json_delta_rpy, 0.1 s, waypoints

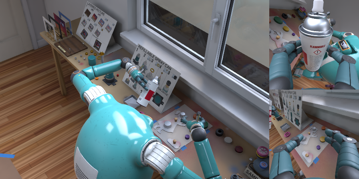R 435 -63 222, 57 68 -47, 72 -69 -13, 60, tips 0 -39 145, 12 38 146, -12 38 146. L 376 235 261, -1 -97 -25, -66 -18 73, 59, tips 0 39 145, 12 -37 146, -12 -37 147. Base. Camera -557 -831 1562, 45 58 -68, 78 -62 -1

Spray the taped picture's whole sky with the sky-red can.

{"right": {"position": {"x": -5.3, "y": 11.3, "z": 4.8}, "rotation": {"roll": 2.4, "pitch": -0.6, "yaw": 5.0}, "thumb": {"thumb_x": 0.0, "thumb_y": -0.5, "thumb_z": -0.1}, "index": {"index_x": 0.0, "index_y": 0.4, "index_z": 0.0}, "middle": {"middle_x": 0.0, "middle_y": 0.4, "middle_z": 0.0}}, "left": {"position": {"x": -9.8, "y": -14.1, "z": 5.0}, "rotation": {"roll": 2.2, "pitch": 3.5, "yaw": -3.4}, "grip": 0.35, "thumb": {"thumb_x": 0.0, "thumb_y": -34.5, "thumb_z": -10.8}, "index": {"index_x": 0.0, "index_y": 28.1, "index_z": -7.0}, "middle": {"middle_x": 0.0, "middle_y": 29.1, "middle_z": -7.0}}, "base": {"forward": 0.0, "left": -0.4, "turn_left": 0.0}}
